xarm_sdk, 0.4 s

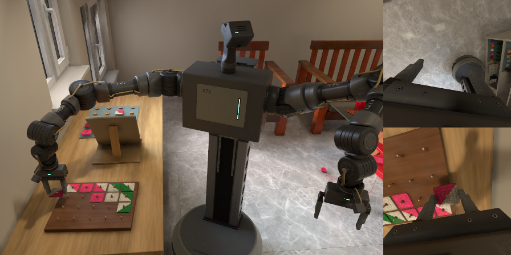R 554 -564 82, 0 0 -100, 41 -91 0, 55. L 446 481 231, 0 0 -100, 0 -100 0, 110. Base. Camera 1224 287 947, -80 -31 -51, -36 93 1
right.set_servo_cartesian([554.4, -564.2, 81.8, -179.9, -0.2, 24.5])
right.set_gripper_position(427)
left.set_servo_cartesian([446.3, 481.4, 230.5, -180.0, 0.0, 0.0])
left.set_gripper_position(850)
base.move(0.0, 0.0, 0.0)

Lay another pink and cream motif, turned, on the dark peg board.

right.set_servo_cartesian([630.5, -502.4, 66.7, -180.0, -0.1, 23.6])
right.set_gripper_position(308)
left.set_servo_cartesian([446.2, 481.3, 229.4, -180.0, 0.0, 0.0])
